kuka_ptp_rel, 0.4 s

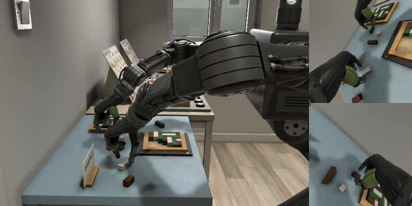R joints 86 20 -100 82 54 -59 65, 593 -25 36, 0 -1 -100, 98 19 0, 16, tips 15 25 124, 16 69 125, 6 43 74, -10 40 66, -21 39 59. L joints 103 52 -123 114 -124 39 -125, 484 175 38, -1 0 -100, -89 45 1, 20, tips 15 -23 124, 15 -71 125, 6 -44 74, -10 -40 66, -21 -39 60. Torso joints 319. Base. Camera 318 912 419, 10 -95 -28, -99 -11 1

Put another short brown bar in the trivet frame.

R: PTP_REL {A1 -1.46, A2 -0.38, A3 -0.34, A4 -0.58, A5 -1.65, A6 0.44, A7 1.20}
R: GRIP(6.6)
R: SET_thumb({thumb_x 0.2, thumb_y 4.0, thumb_z 0.0})
R: SET_index({index_x 0.2, index_y -4.3, index_z 0.5})
L: GRIP(20.0)
